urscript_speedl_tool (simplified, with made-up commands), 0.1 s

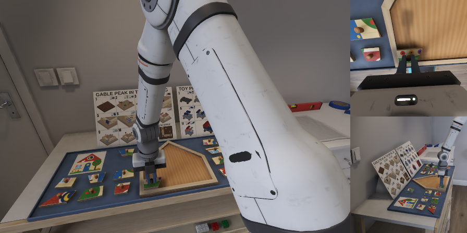R -93 499 437, 0 100 1, 98 0 19, 11. Camera 548, 0 47 89, 100 1 0

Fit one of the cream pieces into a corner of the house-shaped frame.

speedl(in_tool([-0.001, -0.001, 0.019, 0.00, 0.00, 0.00]), a=5)
rq_move(254)
